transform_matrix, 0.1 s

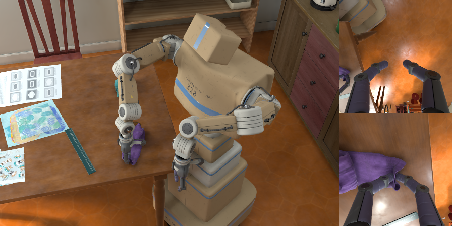R 454 -116 793, 0 -1 -100, 77 64 0, 1, tips 0 -10 145, 0 8 146. L 449 206 936, 7 -3 -100, 49 87 1, 30, tips 0 24 146, 0 -23 147. Base. Camera 1100 829 2265, -48 -50 -72, -73 69 1
right matrix: -0.642 0.767 0.003 0.454 0.767 0.642 -0.006 -0.116 -0.006 -0.002 -1.000 0.793; gripper: 0.001; thumb: 0.000 -0.010 0.145; index: 0.000 0.008 0.146
left matrix: -0.870 0.488 0.075 0.449 0.487 0.873 -0.028 0.206 -0.079 0.012 -0.997 0.936; gripper: 0.030; thumb: 0.000 0.024 0.146; index: 0.000 -0.023 0.147
base: 0.000 0.000 0.000

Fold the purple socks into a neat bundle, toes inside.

right matrix: -0.642 0.767 0.002 0.454 0.767 0.642 -0.006 -0.116 -0.006 -0.002 -1.000 0.793; gripper: 0.044; thumb: 0.000 -0.032 0.145; index: 0.000 0.032 0.146
left matrix: -0.870 0.488 0.076 0.449 0.487 0.873 -0.026 0.206 -0.079 0.014 -0.997 0.936; index: 0.000 -0.024 0.147
